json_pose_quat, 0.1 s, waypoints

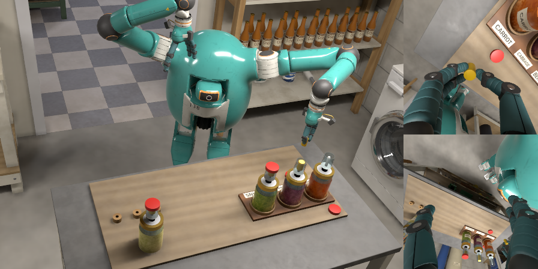R 284 -114 396, 0 0 -100, -85 53 0, 126, tips 0 -75 146, 12 74 147, -12 74 147. L 318 415 150, 0 0 -100, 92 -39 0, 13, tips 0 16 146, 12 -12 147, -12 -15 147. Base. Camera 1769 36 1259, -78 -2 -63, -11 99 10
{"right": {"position": [0.284, -0.114, 0.396], "rotation": [0.000, -0.485, 0.875, 0.000], "gripper": 0.126, "thumb": [0.000, -0.075, 0.146], "index": [0.012, 0.074, 0.147], "middle": [-0.012, 0.074, 0.147]}, "left": {"position": [0.318, 0.415, 0.150], "rotation": [0.002, 0.834, 0.552, -0.001], "gripper": 0.013, "thumb": [0.000, 0.016, 0.146], "index": [0.012, -0.012, 0.147], "middle": [-0.012, -0.015, 0.147]}, "base": [0.000, 0.000, 0.000]}

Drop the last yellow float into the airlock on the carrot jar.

{"right": {"position": [0.283, -0.113, 0.396], "rotation": [0.001, -0.481, 0.877, 0.000]}, "left": {"position": [0.346, 0.424, 0.194], "rotation": [0.001, 0.839, 0.544, 0.004], "gripper": 0.000, "thumb": [0.000, 0.012, 0.143], "index": [0.012, -0.008, 0.145], "middle": [-0.012, -0.013, 0.146]}, "base": [0.000, 0.001, 0.000]}
